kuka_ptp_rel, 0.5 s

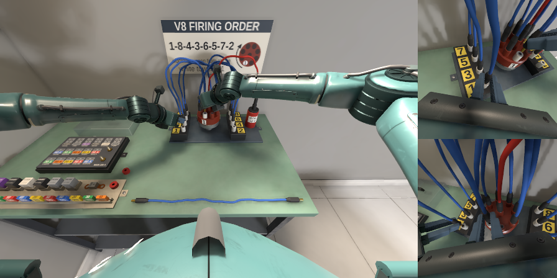R joints 99 21 -103 85 62 -43 52, 637 13 167, 66 38 -65, 50 -87 0, 14. L joints 101 43 -116 100 56 -29 52, 605 123 112, 66 -40 -64, -51 -86 1, 14. Torso joints 377. Base. Head 0 43. Camera 112 0 460, 73 0 -68, 0 -100 0

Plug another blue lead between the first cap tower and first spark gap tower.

R: PTP_REL {A1 -0.23, A2 0.02, A3 -0.03, A4 -0.05, A5 -0.24, A6 0.12, A7 0.06}
R: GRIP(0.0)
L: PTP_REL {A1 -0.15, A2 -0.03, A3 0.03, A4 -0.10, A5 -0.10, A6 0.06, A7 0.01}
L: GRIP(0.0)
